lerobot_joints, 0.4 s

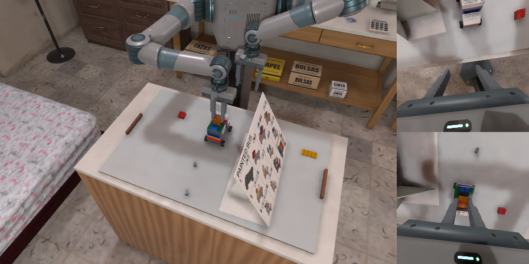R joints 92 32 -90 106 -89 90 96, 581 -126 1006, 0 0 -100, -38 -92 0, 31. L joints 120 13 -113 130 -76 61 85, 393 12 1033, 1 0 -100, -38 -93 0, 80. Torso joints 735. Base. Camera 1431 -167 1876, -66 -4 -75, -3 100 -2
{"right_j1.pos": 91.9, "right_j2.pos": 32.1, "right_j3.pos": -89.9, "right_j4.pos": 105.7, "right_j5.pos": -88.5, "right_j6.pos": 90.4, "right_j7.pos": 96.0, "right_grip.pos": 24, "left_j1.pos": 120.0, "left_j2.pos": 12.9, "left_j3.pos": -113.0, "left_j4.pos": 129.8, "left_j5.pos": -75.7, "left_j6.pos": 60.5, "left_j7.pos": 84.9, "left_grip.pos": 63, "t1.pos": 734.8, "forward.pos": 0.0, "left.pos": 0.0, "turn_left.pos": 0.0}

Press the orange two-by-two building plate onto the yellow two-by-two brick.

{"right_j1.pos": 90.9, "right_j2.pos": 32.0, "right_j3.pos": -90.4, "right_j4.pos": 105.4, "right_j5.pos": -89.2, "right_j6.pos": 89.9, "right_j7.pos": 95.7, "right_grip.pos": 16, "left_j1.pos": 120.0, "left_j2.pos": 12.9, "left_j3.pos": -113.0, "left_j4.pos": 129.5, "left_j5.pos": -75.5, "left_j6.pos": 60.6, "left_j7.pos": 84.5, "left_grip.pos": 63, "t1.pos": 734.1, "forward.pos": 0.0, "left.pos": 0.0, "turn_left.pos": 0.0}
